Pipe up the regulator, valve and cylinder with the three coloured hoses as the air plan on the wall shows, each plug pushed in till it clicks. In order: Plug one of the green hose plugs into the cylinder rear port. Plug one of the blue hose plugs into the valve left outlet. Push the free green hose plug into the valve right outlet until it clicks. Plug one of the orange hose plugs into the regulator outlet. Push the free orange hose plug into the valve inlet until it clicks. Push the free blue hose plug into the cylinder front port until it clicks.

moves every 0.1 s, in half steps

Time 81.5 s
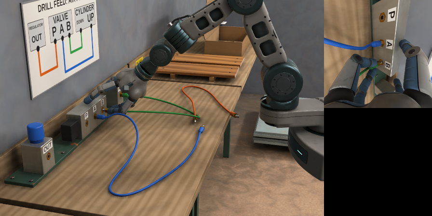C520 R456627603434573520471452583082t500483654i585500659m500585659r482500655e556537581

R484500505
R480500507
R480500507
R475498510
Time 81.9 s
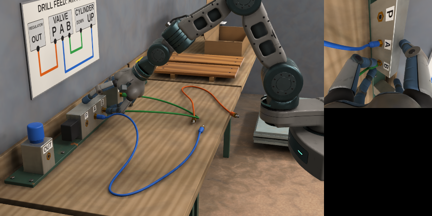C520 R454627604435573519471452583082t500483654i586500659m500585659r482500655e555538582

R471498510
R471500510
R477500509
hold
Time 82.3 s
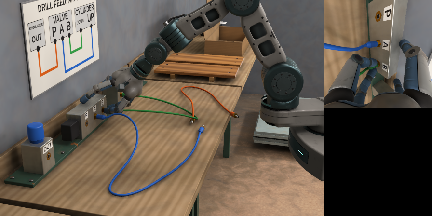C520 R453626604435574519470452583082t500483654i586500659m500585659r482500655e554539582

hold
R484500507
R488502505
R488502505
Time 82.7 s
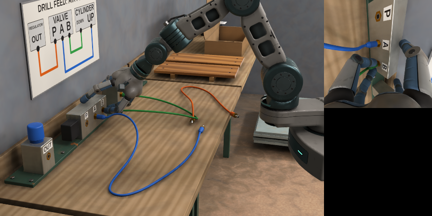C520 R453626604435573519470452583082t500483654i586500659m500585659r482500655e554538582

R488502505
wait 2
R494502502t500493503i493500498m500493498r495500502
R502502500
R508494497i492500498m500492498
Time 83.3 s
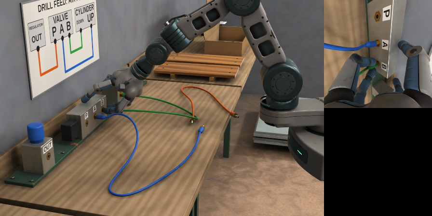C520 R453626604434573520471452583081t500479656i580500658m500579658r479500656e555538582

R518484495i490500499m500490499r497500501
R540464497500492500500i488500500m500489500
R564452500500482498500i488500500m500488500
R581456511500466496500i488500500m500488500
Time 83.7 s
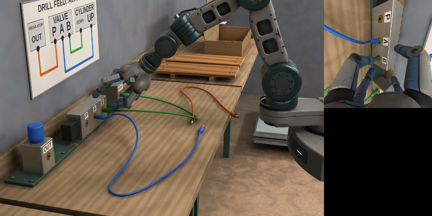C520 R461619603433573516466451581072t500477657i568500657m500567657r477500657e565534582

R587470516498450496500i488500500m500488500
R589480522498442496500i488500500m500488500
R591484524500440496500i488500500m500488500
R591488524500438496500i488500500m500488500
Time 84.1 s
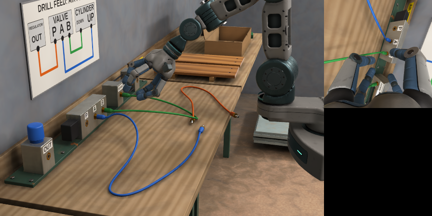C520 R480614607434574490437452561058t500476657i554500657m500553658r476500657e582530593

R590492526500440494500i488500500m500488500
R590494528500440494500i488500500m500488500
R590496526500438496500i488500500m500488500
R590498530500438496500i488500500m500488500
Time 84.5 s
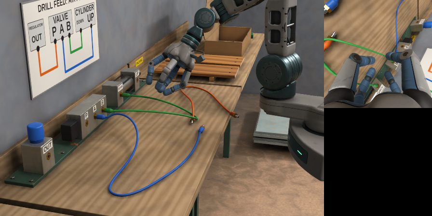C520 R500613611446577465416454528043t500476657i539500658m500539658r476500657e587530606

R588500530502440496500i488500500m500488500
R588502528502440496500t500504498i491500497m500491497r507500497
R588504528502440496500t500497500i494500500m500495500r497500500
R588508530502440496500r496500501
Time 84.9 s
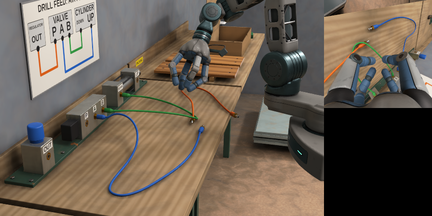C520 R517613616464579450411455494030t500478656i528500656m500527656r479500656e588531619

R586510530502440498500i499500501
R586516530504440498500
R582520528504440498500
R569524523504440498500
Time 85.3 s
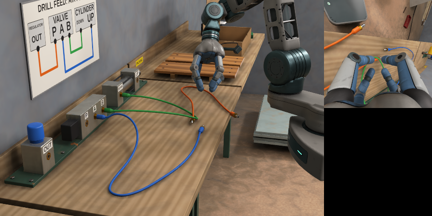C520 R538616623492581441424457452034t500474657i526500657m500527658r474500657e588533629

R549528517504442498500
R527526510504454498500
R512520503502472498500
R504510500502486500500
